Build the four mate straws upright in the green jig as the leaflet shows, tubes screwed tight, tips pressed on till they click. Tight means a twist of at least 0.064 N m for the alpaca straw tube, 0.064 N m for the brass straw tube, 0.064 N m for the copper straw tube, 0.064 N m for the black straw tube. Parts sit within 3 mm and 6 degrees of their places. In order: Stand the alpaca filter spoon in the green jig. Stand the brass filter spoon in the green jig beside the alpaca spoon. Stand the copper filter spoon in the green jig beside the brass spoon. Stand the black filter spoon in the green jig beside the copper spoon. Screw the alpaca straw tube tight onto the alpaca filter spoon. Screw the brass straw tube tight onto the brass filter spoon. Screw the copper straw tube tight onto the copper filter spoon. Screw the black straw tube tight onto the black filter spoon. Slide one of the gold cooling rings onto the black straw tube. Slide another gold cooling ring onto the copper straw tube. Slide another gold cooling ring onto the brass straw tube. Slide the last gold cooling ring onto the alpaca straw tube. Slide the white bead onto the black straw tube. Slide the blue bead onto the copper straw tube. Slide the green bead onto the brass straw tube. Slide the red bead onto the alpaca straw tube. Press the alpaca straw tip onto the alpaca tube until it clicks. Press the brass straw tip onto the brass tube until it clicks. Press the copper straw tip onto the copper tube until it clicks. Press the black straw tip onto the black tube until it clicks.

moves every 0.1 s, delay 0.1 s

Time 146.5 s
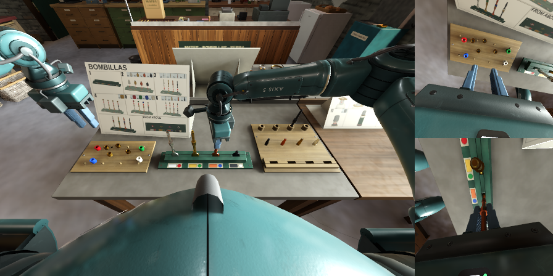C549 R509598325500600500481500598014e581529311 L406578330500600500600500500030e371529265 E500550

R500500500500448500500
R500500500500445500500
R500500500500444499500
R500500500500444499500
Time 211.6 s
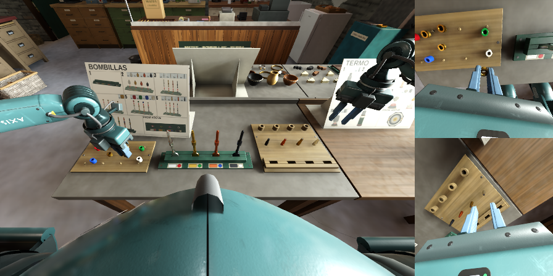C549 R618586343500600499586500450028e628537269 L430599319500600500596500471015e373533272 E500550

L543464504500496499500e521480531
L547469504500496500500
L549473504500496500500
L551478504500495499500
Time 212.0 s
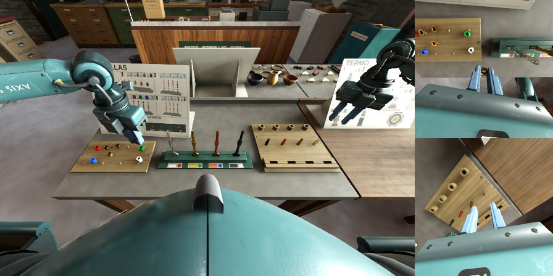C549 R618586343500600499586500450028e628537269 L447583320499600500597501477015e382525285 E500550

L553481504500495499500
L554484505500496500500e544483532
L555487505500496500500e546484529
L555489504500496499500e547487525
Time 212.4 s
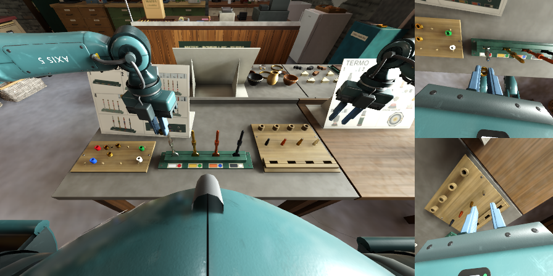C549 R618586343500600499586500450028e628537269 L469575322499600500599501484015e399519299 E500550

L556491504500496499500
L556493504500495499500
L556496504500495500500
L556498504501496500500
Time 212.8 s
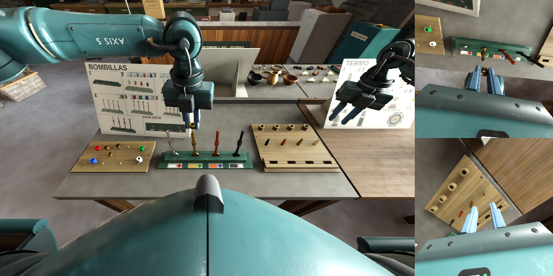C549 R618586343500600499586500450028e628537269 L489571324500600500599500489015e420515308 E500550

L556500505501496499500
L555502505500496499500
L552504504500496499500e552502501
L541506503501497500500e541502498
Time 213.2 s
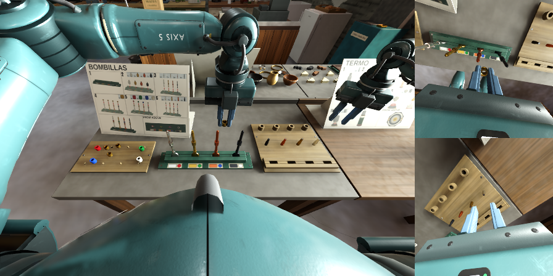C549 R618586343500600499586500450028e628537269 L515571326500600500600500497015e442515312 E500550

L528507503501498500500e529504498
L514505502e513504499
Le504502500
hold
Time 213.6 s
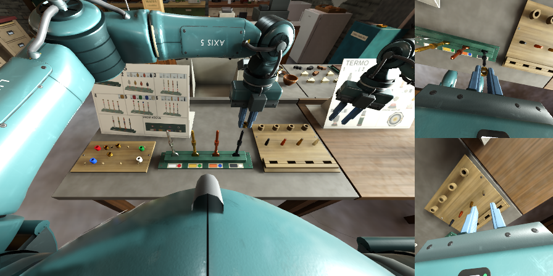C549 R618586343500600499586500450028e628537269 L528573327499600500600501500015e456516312 E500550

hold
hold
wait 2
L500503500
L500506500
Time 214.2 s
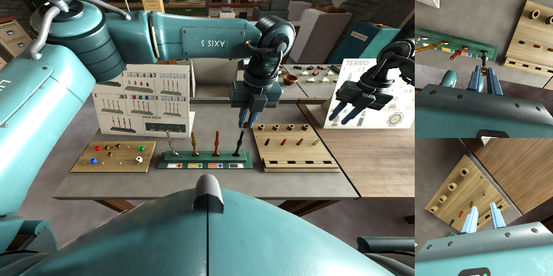C549 R618586343500600499586500450028e628537269 L528573327500600500600500500015e456516312 E500550

L500509500
L500511500
L500512500
L500511500
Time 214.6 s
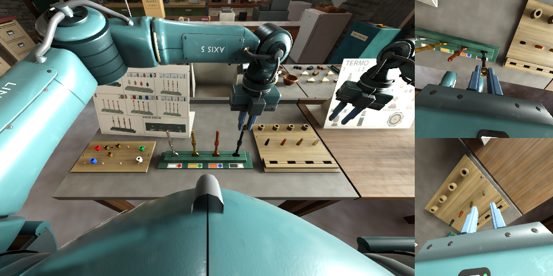C549 R618586343500600499586500450028e628537269 L528576327500600500600500500015e456518312 E500550

L500509500500499499500
L500507500
L500504500500500500500
L500502500
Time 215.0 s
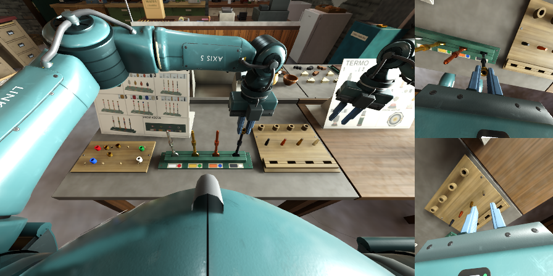C549 R618586343500600499586500450028e628537269 L528580327500600500600500501015e455520313 E500550

hold
hold
L499506500
L500512501
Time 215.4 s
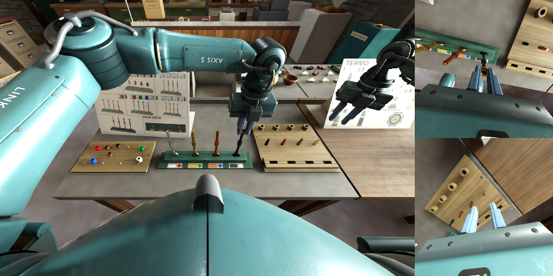C549 R618586343500600499586500450028e628537269 L528581327500600500600500500015e456520313 E500550

L500519501
L500521500
L500520499
L500515500
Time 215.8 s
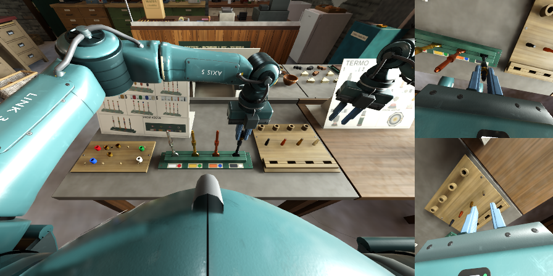C549 R618586343500600499586500450028e628537269 L528588327500600500600500500015e456524313 E500550

L501509500
L500503500
hold
hold
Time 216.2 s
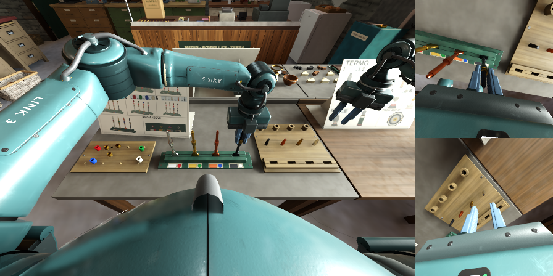C549 R618586343500600499586500450028e628537269 L528592327500600500600500500015e456526314 E500550

L500500500500500500515
hold
hold
hold
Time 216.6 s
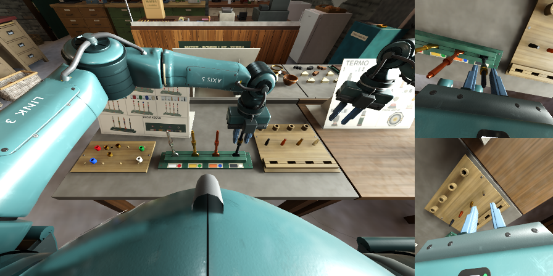C549 R618586343500600499586500450028e628537269 L528592327500600500600500500030e456526314 E500550

hold
hold
L500486500
L500472500
L500458501
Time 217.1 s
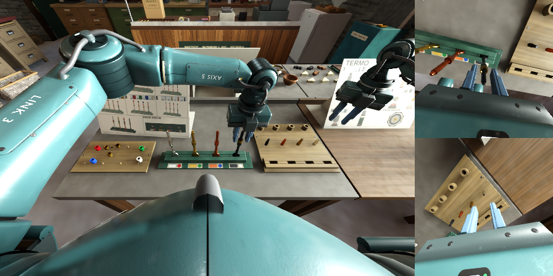C549 R618586343500600499586500450028e628537269 L528588327500600500600500500030e456525313 E500550

L498453501500499500500e498474495
L491456501500496500500e491474495
L481465502500493500500
L466478504500491500500
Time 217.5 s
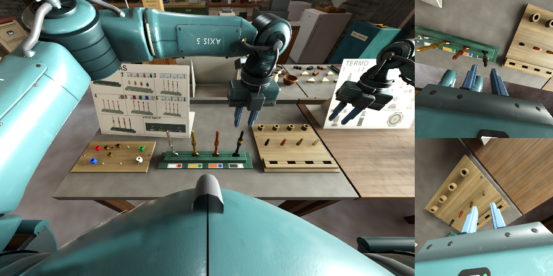C549 R618586343500600499586500450028e628537269 L526571327500600501600500504030e454515312 E500550

L454488506500490500500
L446498507500489500500
L445504507499489501500
L445509506499489501500
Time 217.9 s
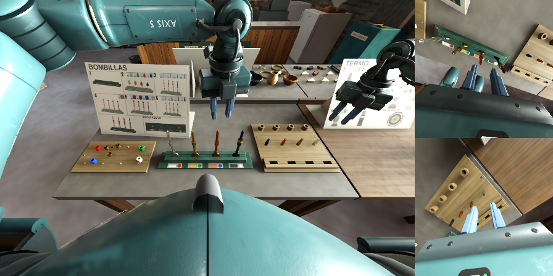C549 R618586343500600499586500450028e628537269 L510566329501600501599499517030e437512311 E500550

L446512506500489500500e452504489
L446514507500489500500e452505486
L447514507500490501500
L448516506499490501500
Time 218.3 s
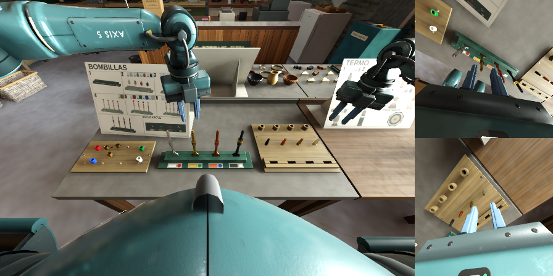C549 R618586343500600499586500450028e628537269 L484571332500600501594499534030e417514307 E500550

L448518506500489500500
L448519506500489500500
L448519506500489501500
L449520506500489501500e469509477
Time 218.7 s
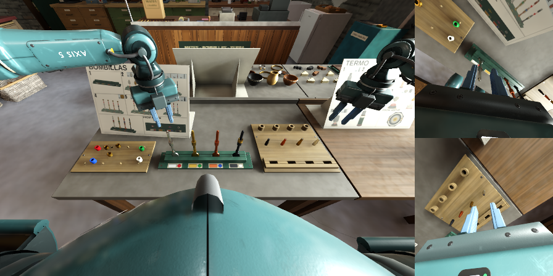C549 R618586343500600499586500450028e628537269 L463579335500600500588499548030e399519299 E500550

L449521506500489500500
L449521507500489500500
L449522506499489500500
L451523506500489500500
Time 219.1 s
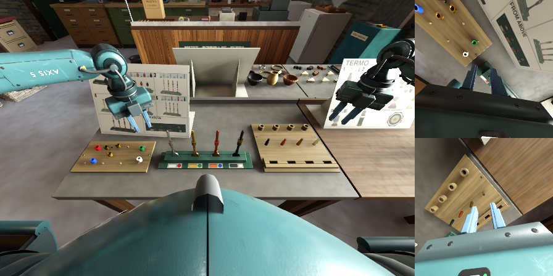C549 R618586343500600499586500450028e628537269 L441588337500600500579500561030e387524290 E500550

L451524506500489501500
L451525506500489501500
L451526506500489500500
L454527505500490500500e490508485
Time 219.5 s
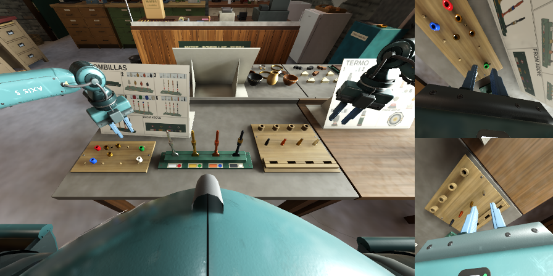C549 R618586343500600499586500450028e628537269 L421598339500600500568500573030e379530281 E500550

L457528505501490501500e493506489
L468524504501492501500
L479520502500494500500
L490512501
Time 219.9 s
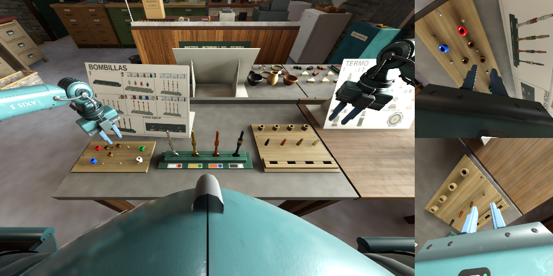C549 R618586343500600499586500450028e628537269 L406608341500600500559500581030e376533276 E500550

hold
hold
hold
hold
L500505500
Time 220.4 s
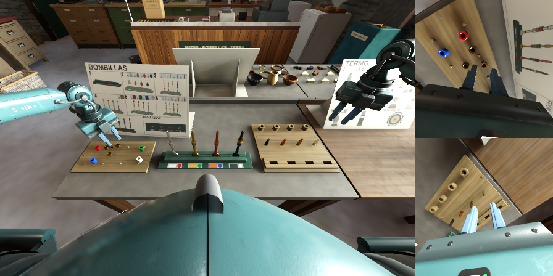C549 R618586343500600499586500450028e628537269 L403611341500600500557500582030e376534276 E500550

L500510500
L500515500
L500517501
L500517500
